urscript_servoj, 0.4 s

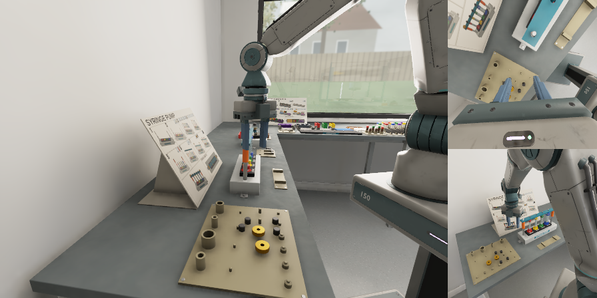R joints -19 23 -45 109 19 57 39, 493 -137 192, -1 0 -100, -96 -27 1, 46. Torso joints 491. Camera 679 421 338, -17 -95 -26, -98 18 -1
servoj([-0.3301, 0.4056, -0.7902, 1.8939, 0.3397, 0.9892, 0.6847])
rq_move(147)
set_torso([0.491])

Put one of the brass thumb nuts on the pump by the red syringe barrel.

servoj([-0.3865, 0.4886, -0.6534, 1.9670, 0.3950, 0.8228, 0.5999])
